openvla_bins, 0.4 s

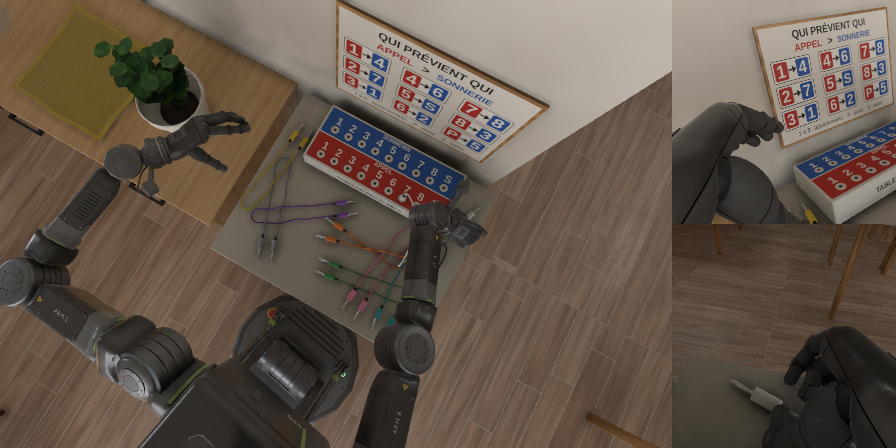R 366 -12 1045, 31 -25 92, 79 61 -10, 11, tips 18 29 106, 17 65 108, 6 44 74, -10 40 66, -21 39 60. L -234 -173 859, 71 10 70, -54 71 45, 96, tips 15 12 123, 21 -106 124, 4 -106 125, -13 -107 122, -28 -104 102. Base. Camera 1050, 0 -15 -99

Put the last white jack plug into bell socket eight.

132 124 137 133 128 101 27 128 128 128 128 128 128 128 128 128 128 128 128 128 128 128 129 128 128 128 128 128 255 128 128 128 128 128 128 128 128 128 128 128 128 128 128 128 128 128 128
